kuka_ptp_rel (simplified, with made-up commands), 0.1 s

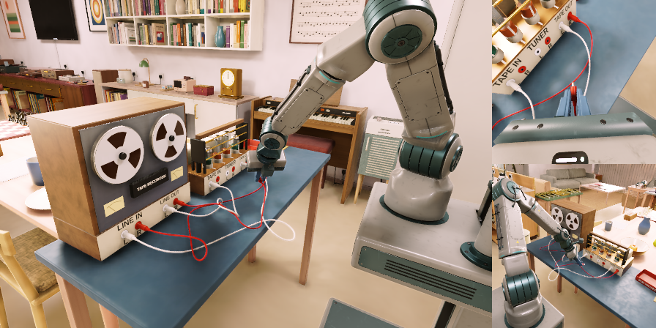R joints -71 42 -58 128 7 16 67, 495 59 878, 36 -43 -83, -77 -64 0, 11. Torso joints 488. Base. Camera 138 806 1264, 45 -81 -38, -87 -49 3

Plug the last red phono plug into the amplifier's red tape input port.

PTP_REL {A1 1.88, A2 -1.19, A3 1.69, A4 0.25, A5 -1.55, A6 -2.73, A7 -2.76}
GRIP(0.3)
